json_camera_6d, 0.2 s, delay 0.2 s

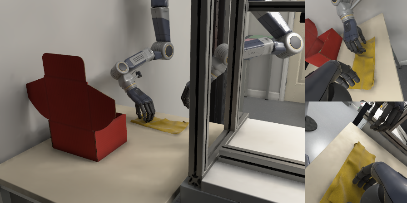R -34 70 1374, 5 95 32, 82 14 -55, 40, tips 15 20 124, 21 74 125, 4 75 125, -12 75 122, -28 77 110. L 175 10 1273, 3 94 34, 100 -1 -5, 39, tips 15 -20 124, 21 -74 125, 4 -74 125, -13 -75 122, -28 -76 109. Base. Camera 549, -3 -94 -34
{"right": {"position": [-0.034, 0.070, 1.374], "rotation": [0.570, -0.293, 0.768, 0.820, 0.144, -0.554], "gripper": 0.040, "thumb": [0.015, 0.020, 0.124], "index": [0.021, 0.074, 0.125], "middle": [0.004, 0.075, 0.125], "ring": [-0.012, 0.075, 0.122], "little": [-0.028, 0.077, 0.110]}, "left": {"position": [0.175, 0.010, 1.273], "rotation": [0.041, -0.339, 0.940, 0.999, -0.012, -0.048], "gripper": 0.039, "thumb": [0.015, -0.020, 0.124], "index": [0.021, -0.074, 0.125], "middle": [0.004, -0.074, 0.125], "ring": [-0.013, -0.075, 0.122], "little": [-0.028, -0.076, 0.109]}, "base": [0.000, 0.000, 0.000]}

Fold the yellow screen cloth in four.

{"right": {"position": [-0.033, 0.074, 1.375], "rotation": [0.570, -0.293, 0.768, 0.820, 0.144, -0.554], "gripper": 0.035, "thumb": [0.015, 0.025, 0.124], "index": [0.021, 0.071, 0.125], "middle": [0.004, 0.074, 0.125], "ring": [-0.012, 0.069, 0.122], "little": [-0.028, 0.071, 0.110]}, "left": {"position": [0.175, 0.010, 1.273], "rotation": [0.041, -0.339, 0.940, 0.999, -0.012, -0.048], "gripper": 0.039, "thumb": [0.015, -0.020, 0.124], "index": [0.021, -0.073, 0.125], "middle": [0.004, -0.074, 0.125], "ring": [-0.013, -0.075, 0.122], "little": [-0.028, -0.077, 0.109]}, "base": [0.000, 0.000, 0.000]}
